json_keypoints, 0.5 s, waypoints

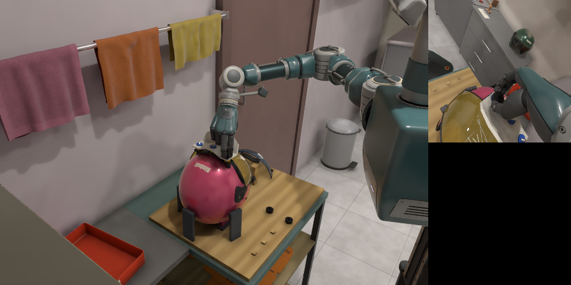R 440 -272 1083, 2 0 -100, 1 100 0, 19, tips 16 31 123, 24 64 125, 6 66 125, -10 43 56, -22 42 51. Base. Camera 308 642 1639, 17 -85 -50, -98 -19 0
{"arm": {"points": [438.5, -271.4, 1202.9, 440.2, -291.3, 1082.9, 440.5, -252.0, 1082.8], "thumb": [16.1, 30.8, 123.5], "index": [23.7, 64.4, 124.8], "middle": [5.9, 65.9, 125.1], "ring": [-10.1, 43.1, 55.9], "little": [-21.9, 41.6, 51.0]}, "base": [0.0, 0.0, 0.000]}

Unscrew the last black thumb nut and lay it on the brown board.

{"arm": {"points": [444.2, -271.2, 1202.9, 455.2, -276.4, 1083.0, 434.3, -265.7, 1082.9], "thumb": [13.4, 45.7, 119.3], "index": [22.7, 57.4, 122.8], "middle": [6.1, 56.0, 121.1], "ring": [-10.2, 43.4, 55.7], "little": [-21.5, 41.6, 51.0]}, "base": [0.0, -0.1, 0.000]}
